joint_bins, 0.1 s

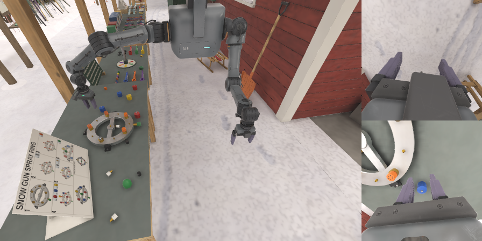R joints 100 46 119 79 55 14 -30, 180 -746 109, 0 0 -100, -13 -99 0, 40. L joints 20 -1 -5 82 4 -102 2, 542 206 48, 0 0 -100, 0 -100 0, 94. Torso joints 528. Base. Camera 1157 -175 832, -73 4 -69, 8 100 -3

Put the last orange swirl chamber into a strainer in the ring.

129 136 125 131 129 126 118 108 128 128 128 128 128 128 128 255 128 128 128 128
